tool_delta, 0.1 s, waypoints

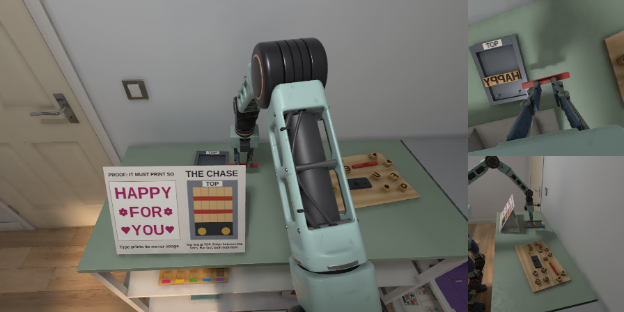R 36 657 621, 0 99 12, 100 -1 2, 27. Base. Camera 1567, 0 71 71, 100 0 0

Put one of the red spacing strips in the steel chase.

R504413503500500502493 B500500500
